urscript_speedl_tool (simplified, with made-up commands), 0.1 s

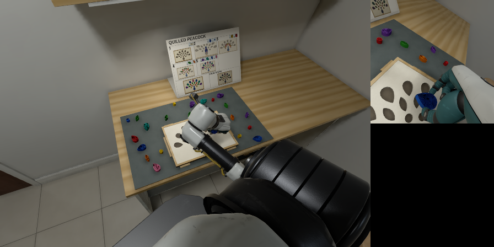R 135 624 445, -7 98 16, 91 0 41, 16, tips 15 25 124, 15 67 125, 6 44 68, -10 41 61, -21 40 55. Base. Head -40 52. Camera 700, 1 80 60, 100 -1 0

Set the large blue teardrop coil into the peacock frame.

speedl(in_tool([-0.099, -0.134, 0.006, 0.00, -0.02, 0.09]), a=5)
rq_move(253)
set_thumb([0.000, 0.000, 0.000])
set_index([0.000, 0.000, 0.000])
set_middle([0.000, 0.000, 0.000])
set_ring([0.000, 0.000, 0.000])
set_little([0.000, 0.000, 0.000])
set_base([0.000, 0.000, 0.00])
set_head([0.00, 0.00])
